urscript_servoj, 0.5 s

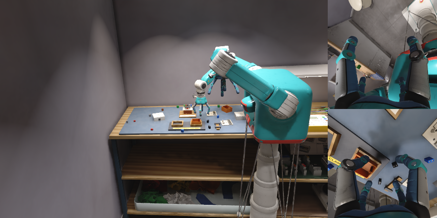R joints 69 89 -91 111 -90 62 44, 380 -440 104, 0 0 -100, -99 13 0, 78, tips 0 -45 123, 45 0 123, 0 46 123, -46 0 123. L joints 125 27 -74 100 -50 115 9, 271 60 426, 1 50 -87, -1 -87 -50, 126, tips 0 73 123, 73 0 123, 0 -73 123, -73 0 123. Torso joints 536. Base. Camera 406 1368 864, 13 -92 -37, -99 -11 -7
servoj([1.1969, 1.5465, -1.5896, 1.9381, -1.5767, 1.0745, 0.7691]) # right
rq_move(97) # right
set_thumb([0.000, -0.045, 0.123]) # right
set_index([0.045, 0.000, 0.123]) # right
set_middle([0.000, 0.046, 0.123]) # right
set_ring([-0.046, 0.000, 0.123]) # right
servoj([2.1782, 0.4701, -1.2955, 1.7389, -0.8748, 2.0081, 0.1634]) # left
rq_move(0) # left
set_thumb([0.000, 0.073, 0.123]) # left
set_index([0.073, 0.000, 0.123]) # left
set_middle([0.000, -0.073, 0.123]) # left
set_ring([-0.073, 0.000, 0.123]) # left
set_torso([0.536])
set_base([0.000, 0.000, 0.0000])

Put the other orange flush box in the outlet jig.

servoj([1.0294, 1.8891, -1.6391, 1.9844, -1.4846, 0.9039, 0.8309]) # right
set_thumb([0.000, -0.045, 0.124]) # right
set_index([0.046, 0.000, 0.123]) # right
